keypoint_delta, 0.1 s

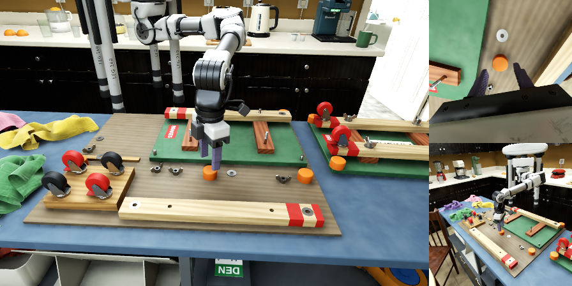R -5 394 543, 0 100 1, 48 0 -88, 55. Base. Camera 1263, 1 54 84, 100 -2 0

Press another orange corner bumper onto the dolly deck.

R500506502499500498500499499
